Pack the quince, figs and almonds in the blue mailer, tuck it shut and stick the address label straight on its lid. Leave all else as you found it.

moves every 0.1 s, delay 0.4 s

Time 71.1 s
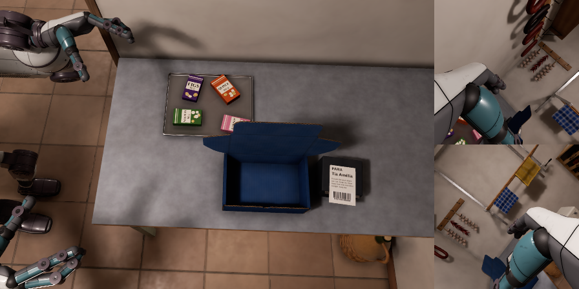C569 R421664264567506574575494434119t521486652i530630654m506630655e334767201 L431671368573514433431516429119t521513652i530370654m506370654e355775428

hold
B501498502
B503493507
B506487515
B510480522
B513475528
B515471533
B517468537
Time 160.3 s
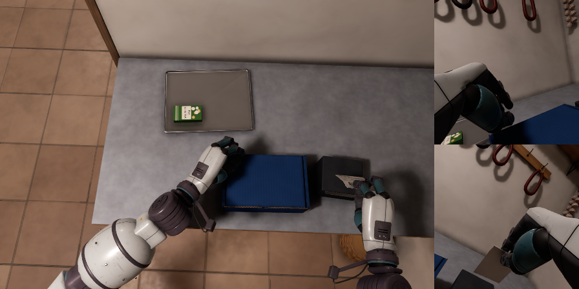C569 R590706295510569571510428569000t521551652i530566655m506568654e660717156 L514725321561568542485562423006t522455653i530429654m506428654e390735210

R451500513500498501500e473513538
R451500512500498501500e471513537
R451502512500498501500e470513535
R452505513501498501500e468513533
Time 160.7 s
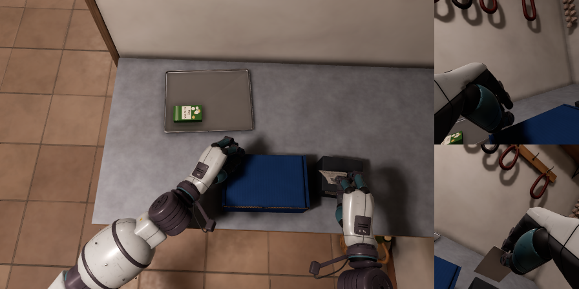C569 R577707298508570571509428569000t521551652i530566655m506568654e654722166 L514725321561568542485562423006t522455653i530429654m506428654e390735209

R452506513501498501500e467512531
R457511511500498501500e469513526
R464515508e475513519
R479520502e486513507
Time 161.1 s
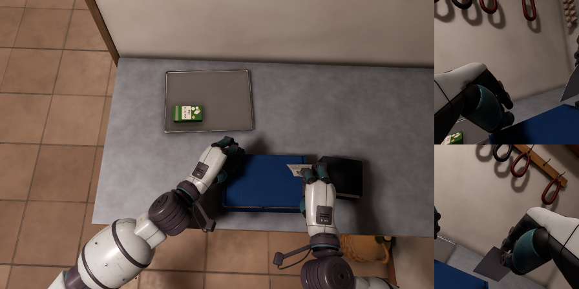C569 R555707303505570571508428569000t522551652i531565654m506568654e641727183 L514725321561568542485562423006t522455653i530429654m506428654e390735210

R492521495e498512496 L502500500
R499520488e505511489 L510500499500503501500
R501519484e507510488 L521501498500507503500
R500519484e507510488 L532500497500510504500
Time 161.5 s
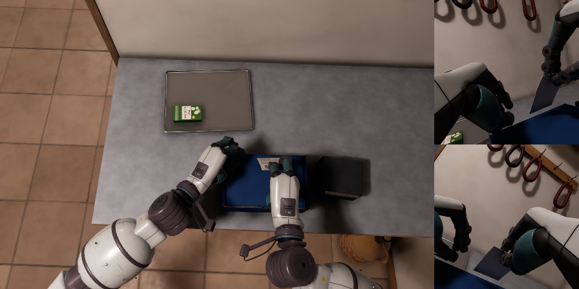C569 R536711308502570572507428569000t522551652i531565654m506568654e628733194 L514725321561568542485562423006t522455653i530429654m506428654e390735210

R500521486e505510489 L539502497500512505500
R500520489 L537504498500512505500
R500517492 L531508498500510505500
R500510496 L518511498500506503500
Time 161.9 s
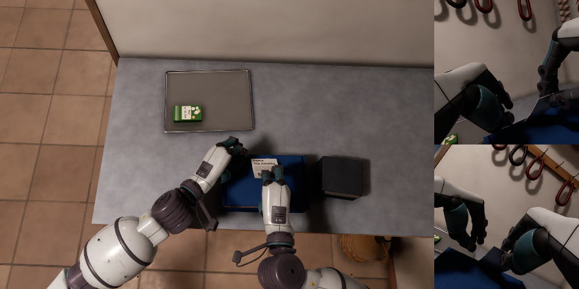C569 R534720304502569572507428569000t522551652i531565654m506568654e628737191 L518726321561569539480562424006t522455653i530429654m506428654e391732212

R500503499 L507512499500503501500
L501513500
L500511500
hold
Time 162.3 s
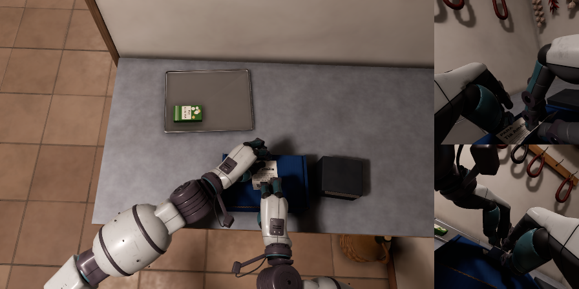C569 R534728299502569572507428569000t522551652i531565654m506568654e630742186 L534728319562573529463559429006t522455653i530429654m506428654e398719220

L500505500t499503501
Lt498505502
Lt498506502
Rt501509497i499490496m500496498 Lt498507502
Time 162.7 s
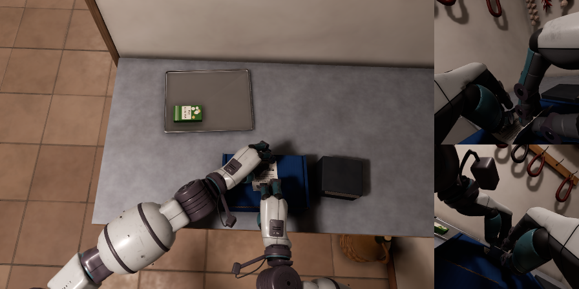C569 R534729298502569572507428569000t522551652i531566654m506568654e630742186 L536733319562574527460559430004t522453652i530429654m506428654e399720220

R500501500t500503499i499496499m500499500 Lt497508502
Rt500499500i500501500m500501500 Lt497509502
R500501500
Rt500499500i500501500m500501500 Lt497510502
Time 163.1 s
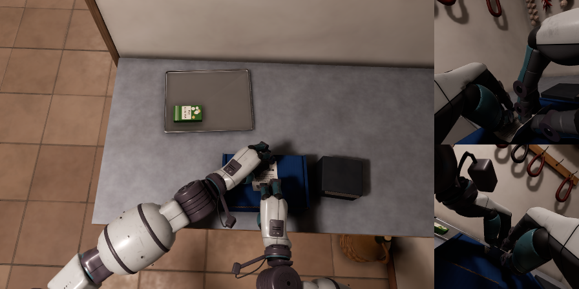C569 R534729298502569572507428569000t522551652i531566654m506568654e630742186 L536733318562574527460559430002t523451652i530429654m506428654e399720220

Rt500499500i500501500m500501500 Lt497511502
Rt500497500i500503500m500503500
Rt500492500i500508500m500506500 Lt497512503
R500500501t500490500 Lt497512503
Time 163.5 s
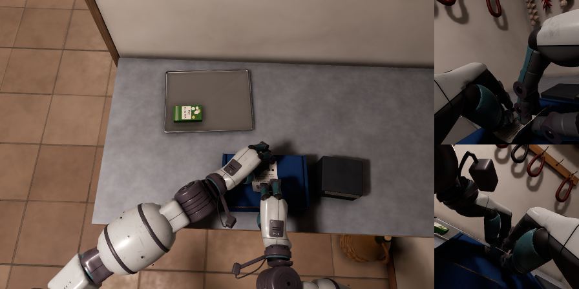C569 R534729298502569572507428569000t522550652i531567654m506569654e630742186 L536733318562574527460559430002t522451652i530429654m506428654e399720220

R500499501t500489501 Lt497513503
Rt500492501i499503500
R500499500t500495501 Lt497514503
R500499498500499500500
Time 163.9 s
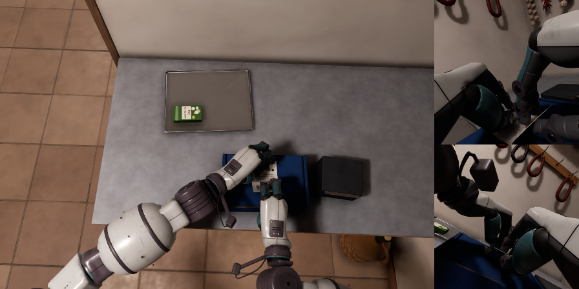C569 R534729298502569572507428569004t522547652i531570654m506572654e630742186 L536733319562574527460559430003t522452652i530429654m506428654e399720220

R501500491501498499500 Lt497515503
R501501482502497498500t500500501 Lt496515503
R502499471502497497500t500501500e516496484
R506495465502498498500m500501501e520492481 L500508500t493513502
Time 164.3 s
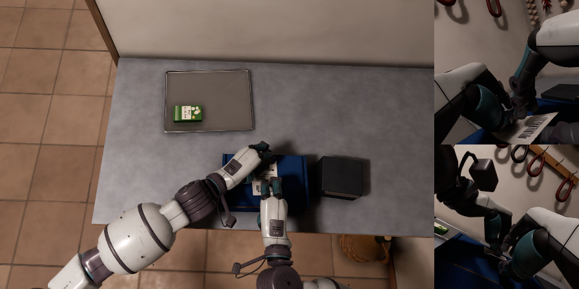C569 R534729298502569572507428569019t521536653i530576654m506576654e630742186 L536733319562574527460559430004t522453653i530429654m506428654e399720220

R520489473501499499500t499501499e526486477 L500509493499498500500t492512501
R535486488t499503499e530480474 L500510486499495499500
R541484497t500503500e531476473 L499509482500494498500t494514502
R539484499t500502500e528476474 L499508479500494497500t496516503
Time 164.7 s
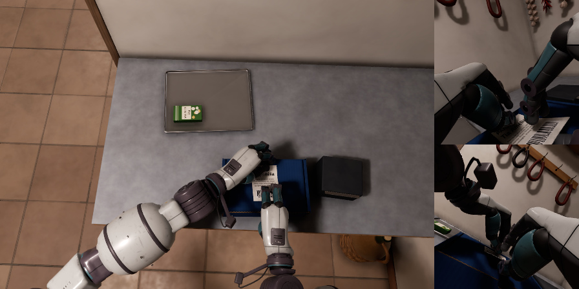C569 R535729292501567574502426567019t522537654i530576654m506576654e634742182 L536732318562573527460559430007t525456654i530429654m506428654e399720220

R531487499 L499507478499493497500t498517503
R522490500 L500508479499493498500t499518504
R511496501 L500508480499493498500t500519504e503530486
L500508480499493497500t500519504e502528486
